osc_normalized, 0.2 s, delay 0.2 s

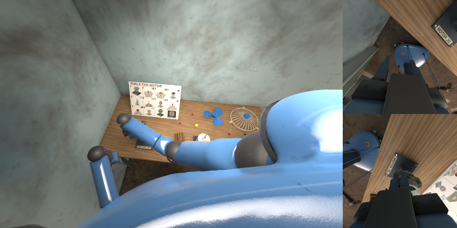R 487 96 964, 1 1 -100, 98 19 1, 8. L 358 243 949, 0 0 -100, 2 -100 0, 52. Base. Camera 95 -24 1757, 50 -19 -84, -35 -94 0

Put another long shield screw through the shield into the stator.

[0.002, -0.001, -0.023, 0.000, 0.000, 0.000, 1.00, 0.000, 0.000, 0.000, 0.000, 0.000, 0.000, -0.12, 0.000, 0.000, 0.000]
